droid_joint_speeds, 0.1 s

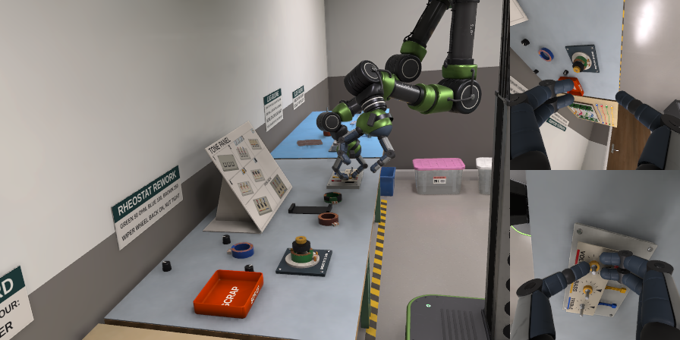R joints -33 27 42 8 -108 12, 441 34 27, 0 0 -100, 93 36 0, 12, tips 0 -15 129, 12 14 131, -12 14 130. L joints 42 -3 115 -37 -106 -56, 345 557 230, 31 39 -87, -94 24 -23, 56, tips 0 37 134, 12 -36 136, -12 -36 136. Torso joints 836. Base. Camera 213 1723 572, 32 -91 -28, -95 -31 -9

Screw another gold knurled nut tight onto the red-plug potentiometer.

[0.05, -0.10, 0.17, 0.01, -0.05, -0.07, 0.91, 0.000, 0.000, 0.000, 0.000, 0.000, 0.000, 0.000, 0.000, 0.000, 0.00, 0.00, 0.01, 0.00, 0.00, 0.00, 0.56, 0.000, 0.000, 0.000, 0.000, 0.000, 0.000, 0.000, 0.000, 0.000, 0.000, 0.000, 0.000, 0.00]
